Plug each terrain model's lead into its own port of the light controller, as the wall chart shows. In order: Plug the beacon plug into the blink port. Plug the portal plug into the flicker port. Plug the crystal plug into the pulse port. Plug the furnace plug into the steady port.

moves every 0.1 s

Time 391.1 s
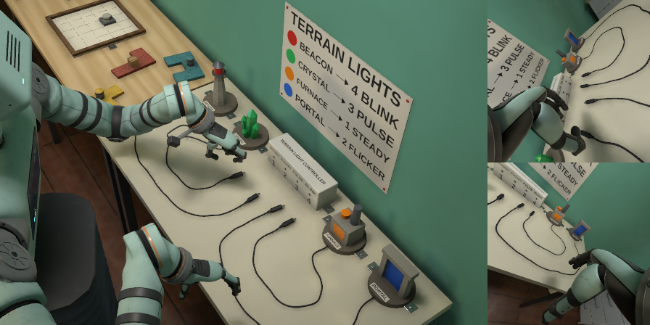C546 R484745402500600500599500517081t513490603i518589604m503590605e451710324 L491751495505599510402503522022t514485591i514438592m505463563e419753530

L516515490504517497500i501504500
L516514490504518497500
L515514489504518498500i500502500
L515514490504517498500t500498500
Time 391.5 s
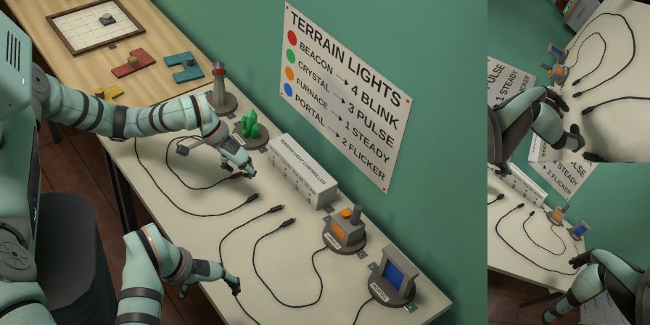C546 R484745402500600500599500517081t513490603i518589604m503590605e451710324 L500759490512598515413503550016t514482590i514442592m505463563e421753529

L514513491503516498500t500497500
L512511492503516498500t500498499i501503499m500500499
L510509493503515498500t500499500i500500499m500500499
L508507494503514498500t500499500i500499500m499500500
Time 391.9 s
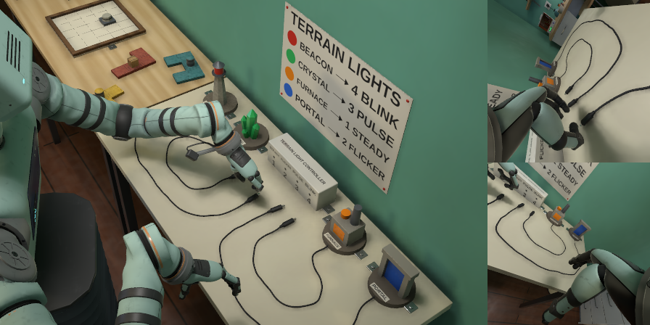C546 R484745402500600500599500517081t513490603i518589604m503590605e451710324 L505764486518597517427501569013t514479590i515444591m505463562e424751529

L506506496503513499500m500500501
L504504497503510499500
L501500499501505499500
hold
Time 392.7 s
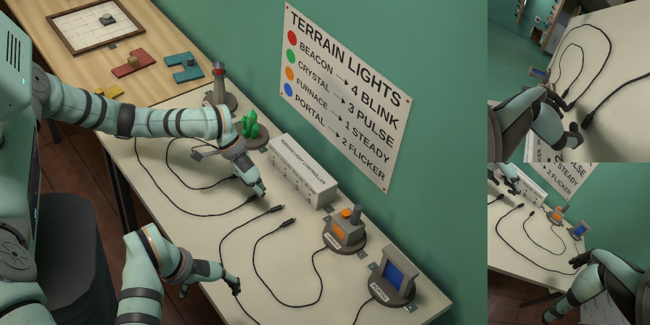C546 R484745402500600500599500517081t513490603i518589604m503590605e451710324 L507767485521596518436500577013t514479590i514442591m505463563e425750528

L498517501
L498519501e493509494
L498517500500501500500e494508494
L499513500
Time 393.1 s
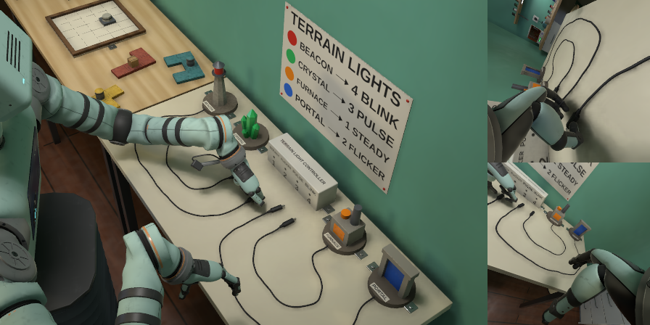C546 R484745402500600500599500517081t513490603i518589604m503590605e451710324 L507775485521596518437500578013t514479590i514442591m505463563e422753527

L499508500
L499503500
hold
Li500500501
hold
Lt500496500i500504501
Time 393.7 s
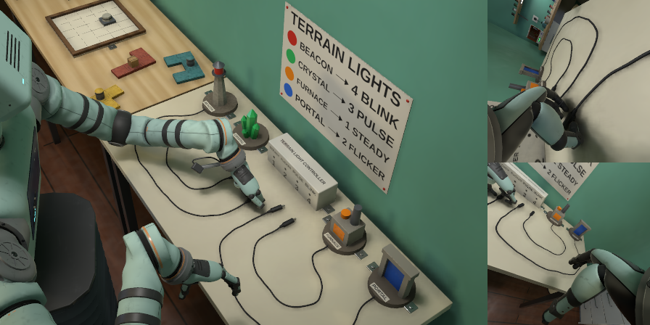C546 R484745402500600500599500517081t513490603i518589604m503590605e451710324 L507777485521596517437500578013t514479590i514443591m505463563e421754526

Lt500495500
Li500504500
Li500505500
hold
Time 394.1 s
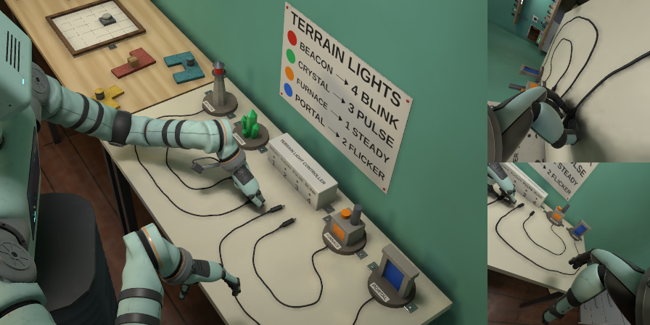C546 R484745401500600500599500517081t513490603i518589604m503590605e451710324 L507777485521596517437500578006t514474590i515447591m505463563e421754526

Lt500499500i500504501
Lt500498500i500504501
Li500504501
Lt500498500i500504500
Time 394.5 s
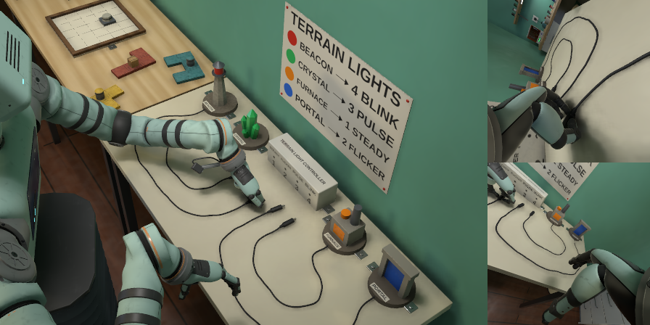C546 R484745401500600500599500517081t513490603i518589604m503590605e451710324 L507776485521596517437500578003t514473591i515450591m505463563e421754526

Lt500500499i500501499m500500499
Lt501497498i501504498m500500497
Lt501494497i501506497
L499498501m500500497
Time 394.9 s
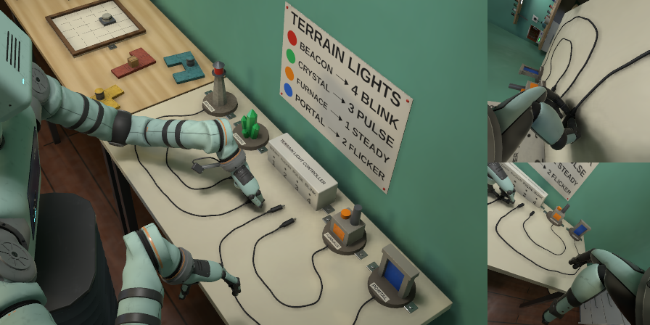C546 R484745402500600500599500517081t513490603i518589604m503590605e451710324 L507777485521596517437500578002t514472590i515452590m505463560e421754526

L501493501t501493497i501506498m500500497
L504486500t501494498
L507480498500501500500t501496499i501503499m500500497
L513478495499502500500t500498499i500502499
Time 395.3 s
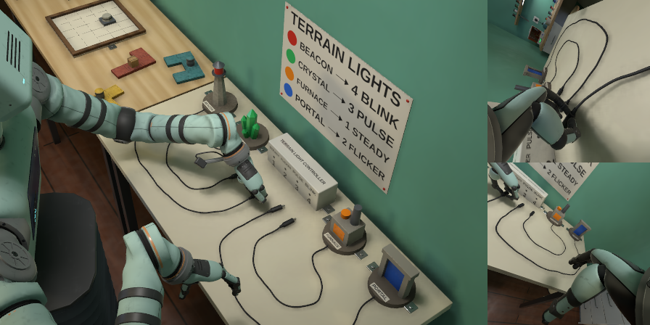C546 R484745402500600500599500517081t513490603i518589604m503590605e451710324 L510771484521596517438500578002t515472590i516452591m505463557e425751526

L523484491499503500500m500500497
L531491487500503501500t500497499i500503499
L534496486500503501500t501496498i501504498
L533500486499503500500t501495498i501505498m500499498
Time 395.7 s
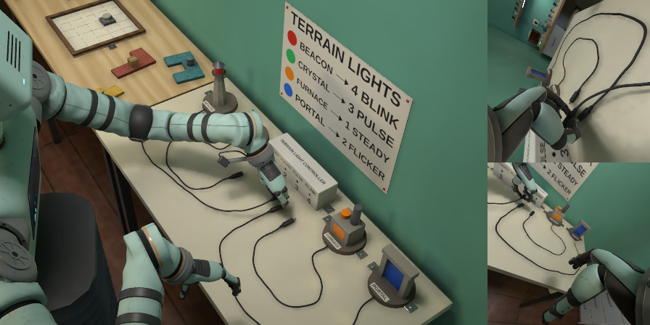C546 R484745402500600500599500517081t513490603i518589604m503590605e451710324 L524768479520597515442499581002t514472590i515452591m505463555e436743520

L530501489t501494498
L525501495500502499500t501493497i501506497
L518501502500503500500
L511500505
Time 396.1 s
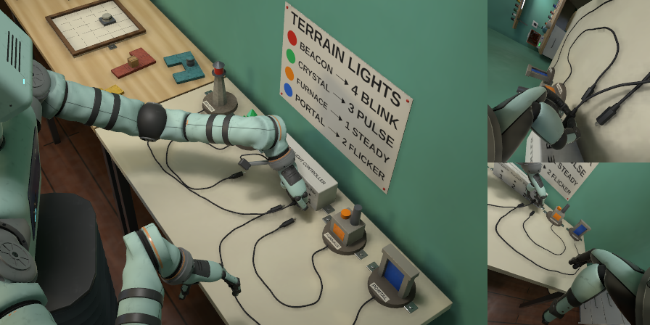C546 R484745401500600500599500517081t513490603i518589604m503590605e451710324 L534769477520597514445499583002t515472590i515452591m505462553e445736512

L505499503t501492497i502507496
Lt501493498i501507497
Lt500496499i500504498m500500499
Lt500497499m500501500
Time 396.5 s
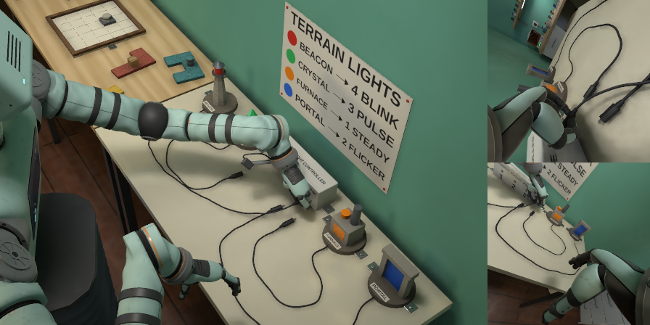C546 R484745401500600500599500517081t513490603i518589604m503590605e451710324 L535769478520597514445499583002t515472590i515452591m505462553e446734511

Lm500500501
Li501504498
L498497501
L497497501
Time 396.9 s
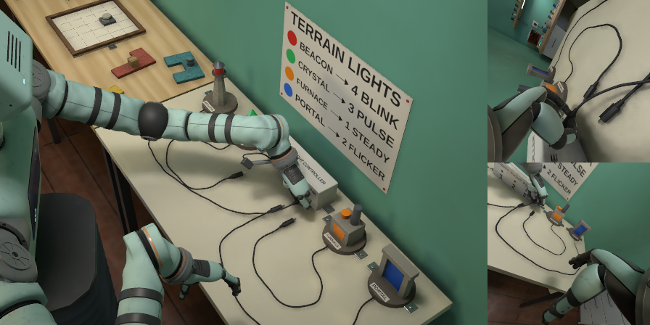C546 R484745401500600500599500517081t513490603i518589604m503590605e451710324 L535769478520597514445499583003t514472590i516452591m505462554e446734512

hold
hold
L501498502
L503498504
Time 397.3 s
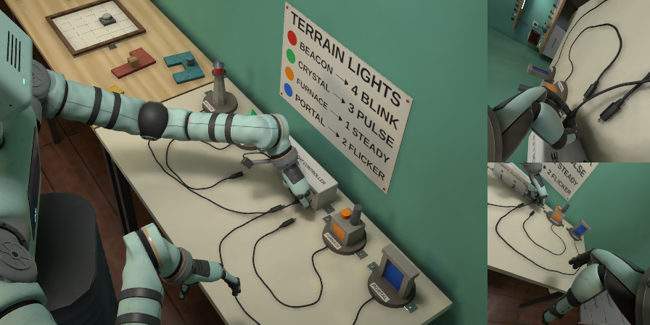C546 R484745401500600500599500517081t513490603i518589604m503590605e451710324 L536769478520597514445499583003t514472590i516452591m505462554e446734512

L503498504
L503497503
L502497503
Lt500496498
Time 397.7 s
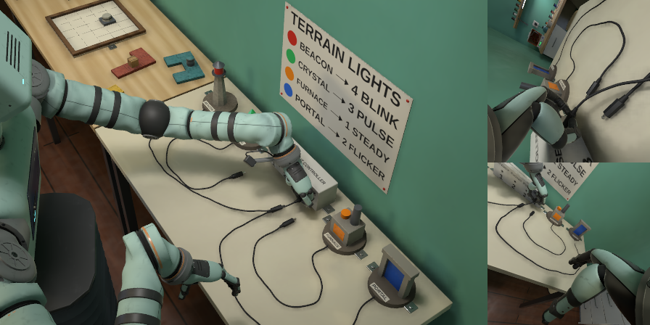C546 R484745401500600500599500517081t513490603i518589604m503590605e451710324 L537769479520597514445499583003t515472590i516452591m505462554e447732511

Lt500495498i501505498
Lt500494497i501506497m500500499
L500499502500501500500t500491496i501508496
L500499502500502500500t501485492i502513492m500501500
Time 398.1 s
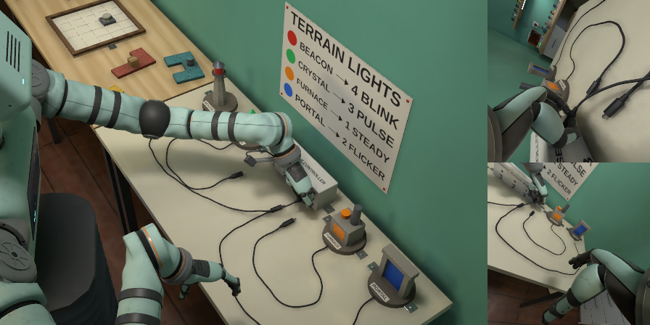C546 R484745401500600500599500517081t513490603i518589604m503590605e451710324 L537769479520597514445499584002t515472590i516452591m505462553e447732511

L500499503500504500500t502480488i504518487
L500499503500506500500m500499500
L500499503500507499500m500499499
L500498504499507499500
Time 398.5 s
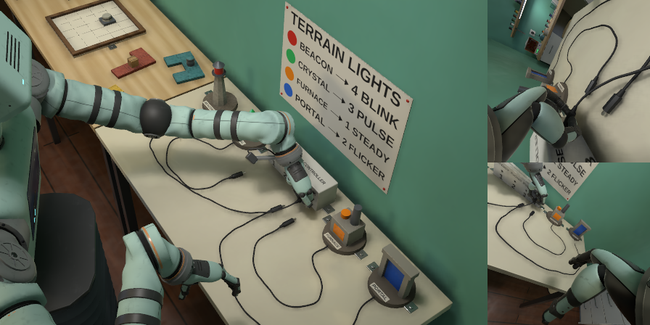C546 R484745401500600500599500517081t513490603i518589604m503590605e451710324 L537769479522597512453500588001t516471590i515452591m505462553e448731511

L501498505500506500500
L502498505500504500500
L502498505500502500500
L503498505500501500500
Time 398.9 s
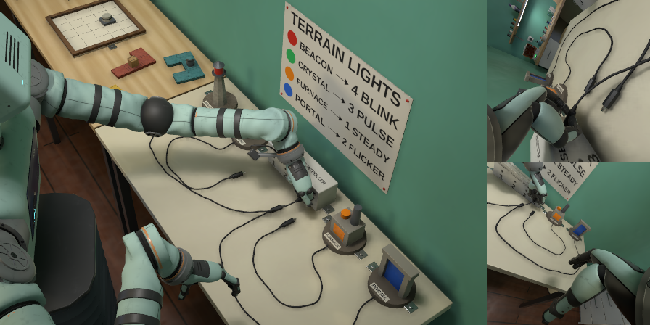C546 R484745401500600500599500517081t513490603i518589604m503590605e451710324 L538769480522597510458500591001t518470590i515452591m505462553e449729510

L504498506
L504498506
L504498506t498482489i504519486
L502498505500501500500
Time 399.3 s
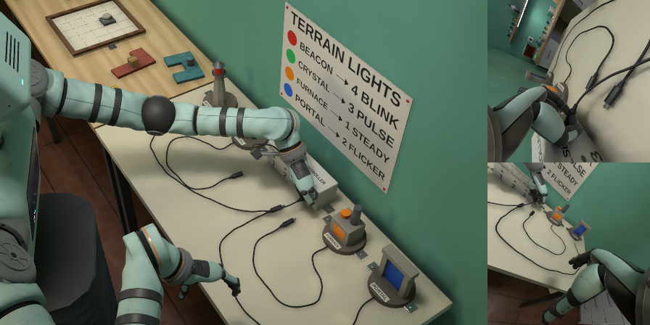C546 R484745401500600500599500517081t513490603i518589604m503590605e451710324 L539769480522597510459500591000t518470590i516452591m505462553e450727509

L502499506t499481488i504519487
hold
L502500505
L501500504500497500500
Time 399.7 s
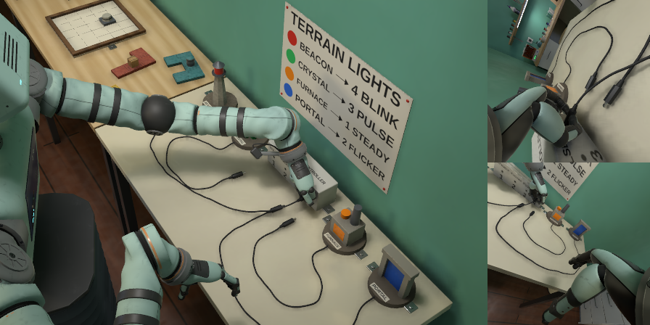C546 R484745401500600500599500517081t513490603i518589604m503590605e451710324 L539769481523597510459500591000t519470590i516452591m505462553e450726508

R500499502 L500499502500494500500
L499499501500493500500
L498499501500494500500
L498498501
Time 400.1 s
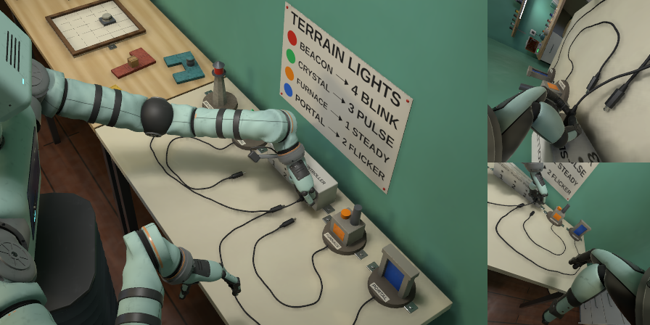C546 R484745402500600500599500517081t513490603i518589604m503590605e451710324 L539769480522597512452500588000t517470590i516452591m505462553e449729510

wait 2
Lt501485491i503515490
Lt500495497i501506497
Lt500501500i500499500
Lt500501500
Lt500501500i500498500
Lt500502500i500498500
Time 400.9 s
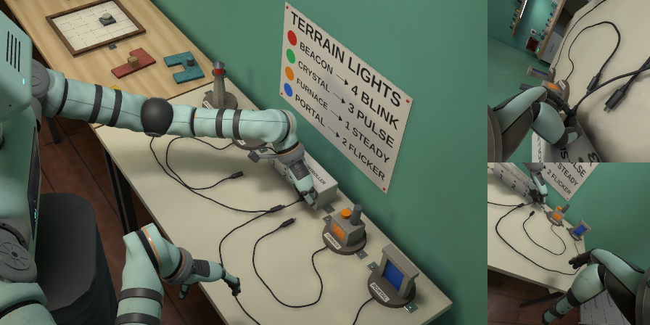C546 R484745401500600500599500517081t513490603i518589604m503590605e451710324 L539769480522597512452500587004t517472590i516450592m505462553e448730510

Lt499505501i499494500m500500501
Lt498508501i499492500m500501505
Lt498506501i499494500
Lt498503500m500500505
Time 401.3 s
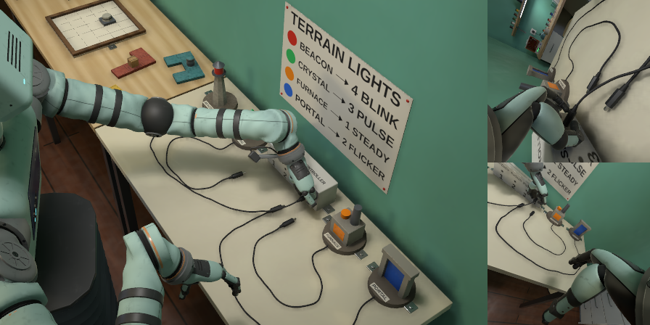C546 R484745402500600500599500517081t513490603i518589604m503590605e451710324 L539769480522597512451500587013t516479591i515443592m505463556e448730510

Lm500500505
L497492500
L494486499t499499500i500501500m500501503
L485485497500501500500
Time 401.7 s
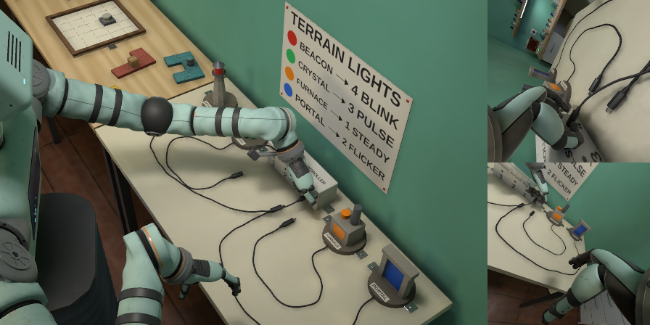C546 R484745402500600500599500517081t513490603i518589604m503590605e451710324 L538766480522597512451500587014t515479591i514442592m505463561e448730511

L476487495500502499500m500500501
L469495494500502499500
L467502494500503499500
L473504496500503499500
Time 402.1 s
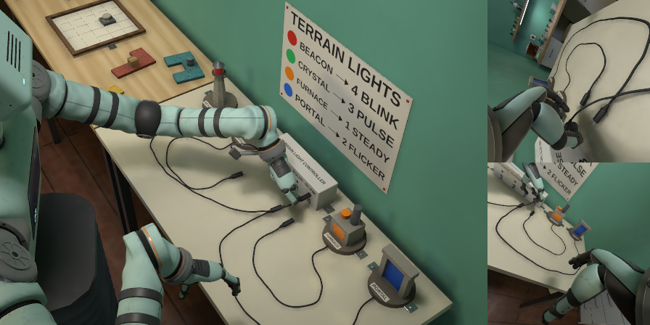C546 R484745402500600500599500517081t513490603i518589604m503590605e451710324 L528764478524596512453500588012t514478591i514443592m505463562e440739518

L480503497500502500500
L489501499
L496499500500501500500
hold
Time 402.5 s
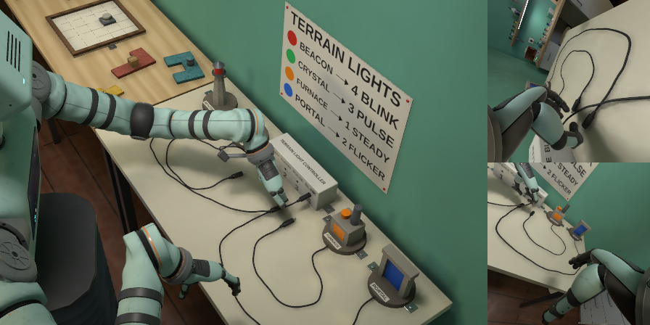C546 R484745402500600500599500517081t513490603i518589604m503590605e451710324 L521765477525596512456500590013t514478591i514443592m505463562e437742520

hold
L497504503
L495509506
L496512505
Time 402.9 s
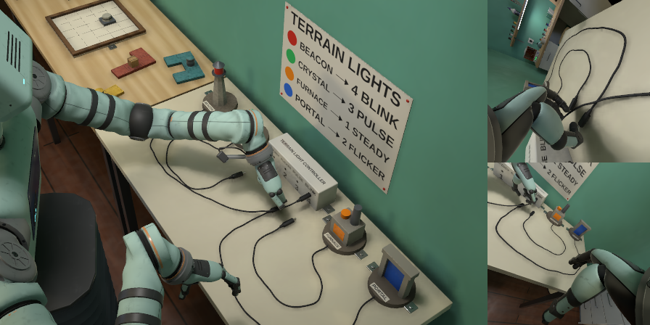C546 R484745402500600500599500517081t513490603i518589604m503590605e451710324 L520768478525596512456500590013t514478591i514443592m505463562e436743521

L498513503
L500512498
L501511495
L501511496
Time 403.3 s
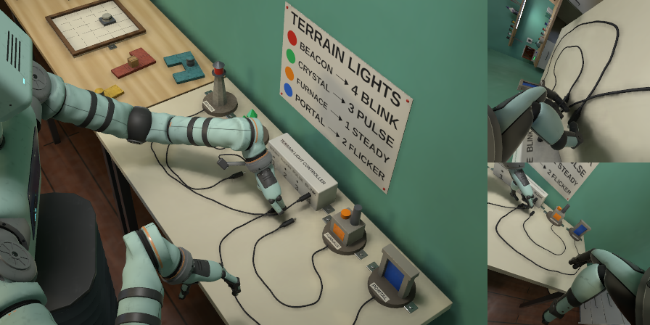C546 R484745402500600500599500517081t513490603i518589604m503590605e451710324 L521774477525596512456501590012t514478591i514443592m505463562e435745519

L500510498
L499505499500500500500
Li500499500
hold
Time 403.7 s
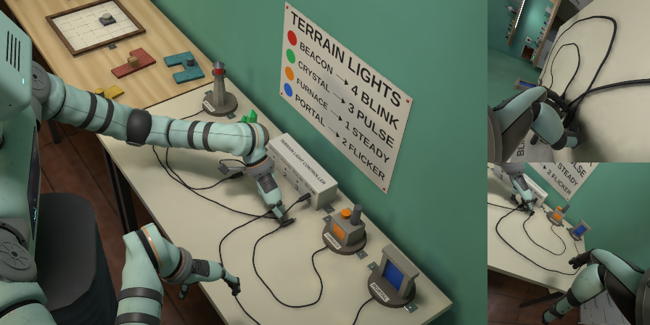C546 R484745402500600500599500517081t513490603i518589604m503590605e451710324 L521776477525596512456500590012t514478591i514443591m505463562e435746518

hold
Lt501495500i501504501
hold
Li501505501
Li500505500
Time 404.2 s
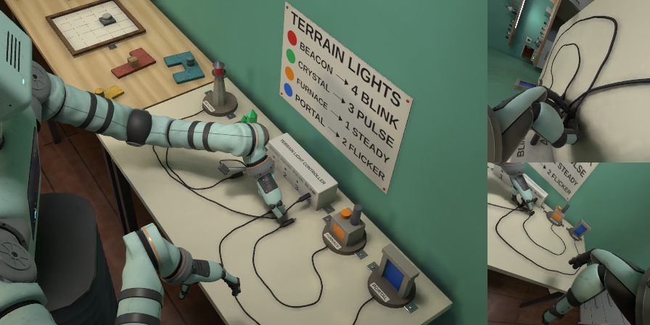C546 R484745401500600500599500517081t513490603i518589604m503590605e451710324 L521776477525596512456501590006t515474591i515447592m505463562e435746518

Li500505500
Lt500499500i501505500
Lt500498500i501505500
Lt500502500i500501500
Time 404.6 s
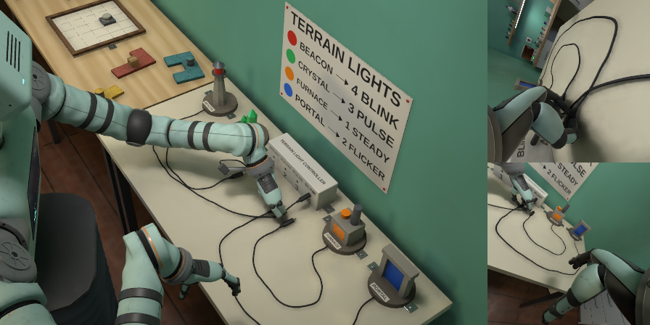C546 R484745401500600500599500517081t513490603i518589604m503590605e451710324 L521776477525596512456501590003t515473591i515451592m505463562e435746518

Lt500498498i500504498m500500499
Lt500494497i501507497m500500497
Lt501492496i502508496
Lm500500497
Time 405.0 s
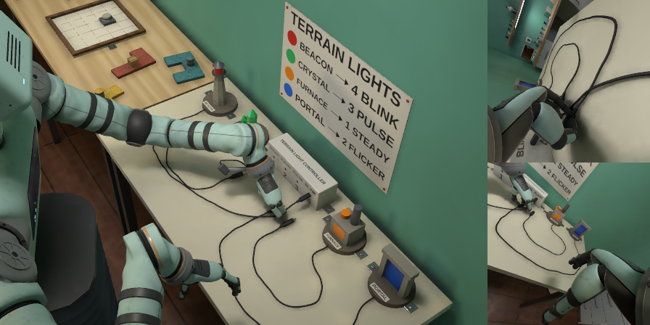C546 R484745402500600500599500517081t513490603i518589604m503590605e451710324 L521776477525596512456500590002t515472590i516452591m506463560e435746518

L498497501t501493497m500500497
L498492502
L499485504500499500500m500500497
L499478505500498501500t501495498i500505498
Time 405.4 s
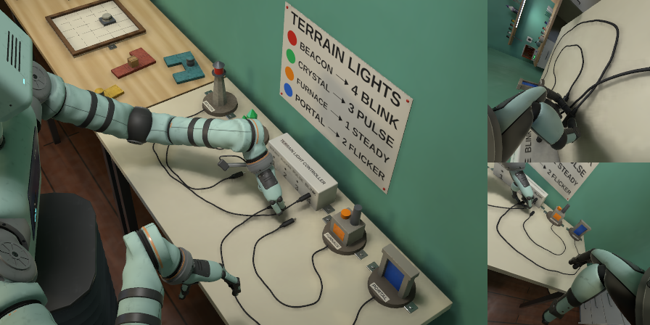C546 R484745402500600500599500517081t513490603i518589604m503590605e451710324 L521772478524596512455500589002t515472590i517452591m506463556e435745519

L499475511500497501500t500497499i499503499m500500498
L498475520499497501500m500500498e501493510
L496481528499497501500
L495491534500496501500i501504498
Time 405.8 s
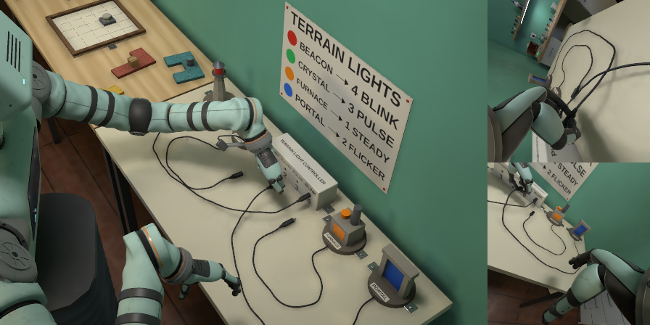C546 R484745402500600500599500517081t513490603i518589604m503590605e451710324 L520764487523597512451500587002t515472590i515452592m506463554e435742524

L497499534500496500500
L500506529500497500500
L502510520500497501500
L503511511500497501500m500500501
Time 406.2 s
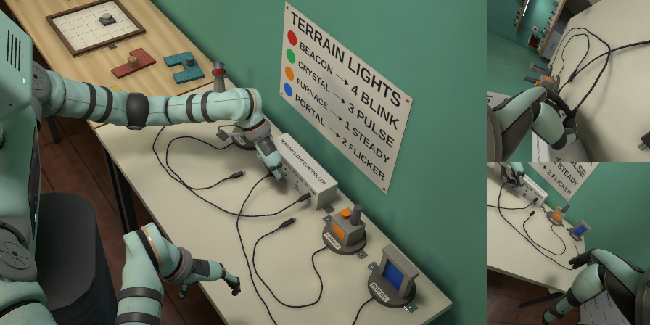C546 R484745402500600500599500517081t513490603i518589604m503590605e451710324 L521767498521597513446500584002t515472590i516452592m506463554e432742529

L503508505500497501500
L501502501500499500500
hold
hold
L499499500
